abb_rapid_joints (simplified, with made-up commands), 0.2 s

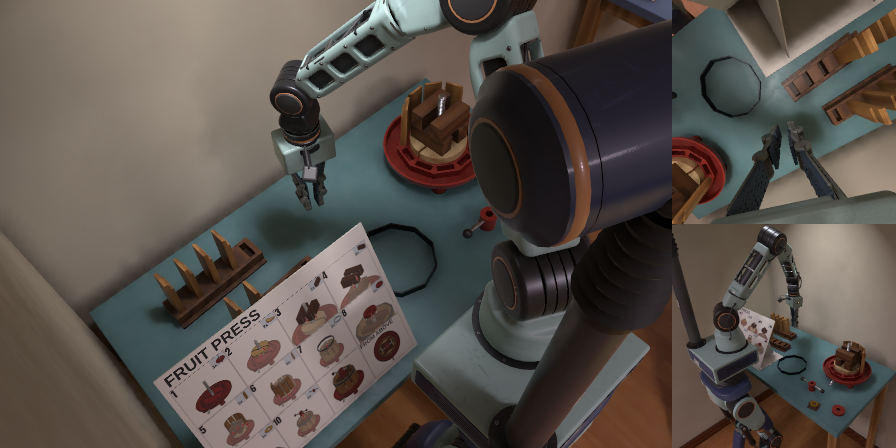R joints 28 36 42 111 -33 46 -131, 484 45 973, 0 0 -100, 28 96 0, 13. Torso joints 423. Base. Camera -132 437 1919, 47 -33 -82, -65 -75 -7
MoveAbsJ [27.6,35.7,42.0,111.0,-33.0,45.6,-131.0], v10, fine, tool0;
g_MoveTo 13.1;
Set_torso [423.3];
Set_base [0.0,0.0,0.0];

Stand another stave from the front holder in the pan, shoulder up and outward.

MoveAbsJ [21.5,36.7,43.5,111.7,-34.2,45.2,-129.1], v400, fine, tool0;
Set_base [-0.1,-0.1,0.0];
